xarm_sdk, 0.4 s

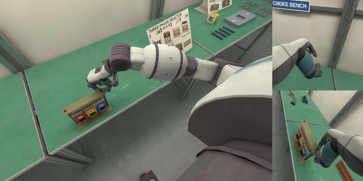R 538 -118 933, 0 0 -100, 72 70 0, 0, tips 25 44 135, 27 71 136, 9 56 86. L 758 480 1144, 52 -52 -67, -84 -43 -32, 18, tips 24 -31 134, 25 -86 135, 8 -54 93. Base. Camera 128 -41 1500, 45 -32 -83, -58 -82 0
right.set_servo_cartesian([538.3, -117.8, 933.0, -179.9, 0.1, 134.3])
right.set_gripper_position(0)
right.move_thumb(24.7, 44.0, 134.6)
right.move_index(27.2, 71.4, 136.1)
right.move_middle(8.7, 55.5, 86.5)
left.set_servo_cartesian([757.9, 480.2, 1144.2, -154.8, -41.9, -80.2])
left.set_gripper_position(128)
left.move_thumb(24.0, -31.4, 133.6)
left.move_index(25.3, -85.5, 134.7)
left.move_middle(8.4, -54.0, 92.8)
base.move(0.0, 0.0, 0.0)

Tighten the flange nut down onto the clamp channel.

right.set_servo_cartesian([538.1, -117.5, 933.0, -180.0, 0.2, 134.2])
right.set_gripper_position(19)
right.move_thumb(14.6, 43.3, 134.0)
right.move_index(36.3, 72.8, 136.4)
right.move_middle(8.7, 55.5, 86.6)
left.set_servo_cartesian([757.8, 480.3, 1144.0, -154.9, -41.8, -80.2])
left.set_gripper_position(132)
left.move_thumb(24.0, -30.7, 133.5)
left.move_index(25.0, -85.6, 134.7)
left.move_middle(8.4, -54.0, 92.9)
base.move(0.1, -0.1, 0.0)
